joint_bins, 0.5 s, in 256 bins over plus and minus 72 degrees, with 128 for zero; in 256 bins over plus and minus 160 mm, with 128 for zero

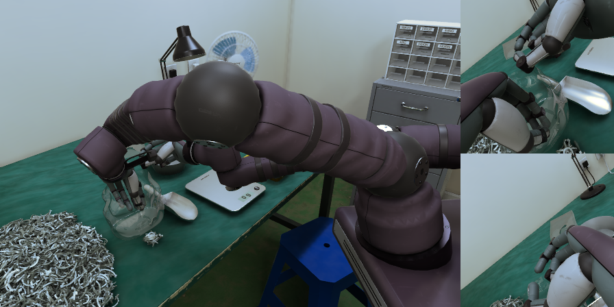R joints -52 113 58 31 -164 28 174, 390 693 190, -8 94 -33, 100 8 0, 5, tips 16 26 122, 17 57 123, 7 35 79, -9 32 70, -22 31 62. L joints -56 -44 -101 101 -31 33 -31, 308 686 104, 5 -21 -98, -97 -26 0, 0, tips 15 -35 140, 22 -46 142, 4 -45 140, -12 -42 136, -28 -45 121. Torso joints 519. Camera -417 516 620, 88 -8 -47, -9 -100 -1

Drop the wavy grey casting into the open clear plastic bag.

156 104 118 188 141 149 116 12 128 128 128 128 128 128 128 128 128 128 128 128 128 128 128 125 132 123 129 126 121 132 0 128 128 128 128 128 128 128 128 128 128 128 128 128 128 128 129
